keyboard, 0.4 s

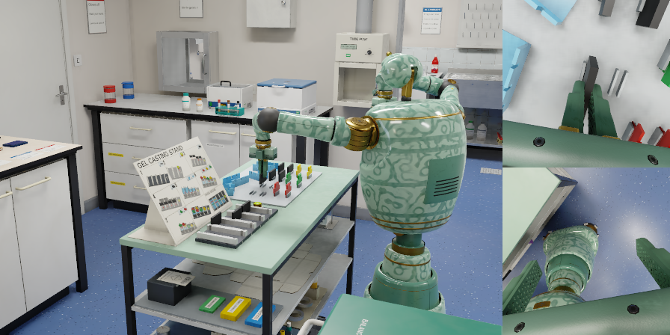R 598 505 2466, 0 100 0, 86 0 50, 110. L 50 679 2255, 0 100 1, 92 0 -40, 7. Base. Camera 741, 0 28 96, 100 0 0

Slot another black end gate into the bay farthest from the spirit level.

L> a12 r69 s33 x7
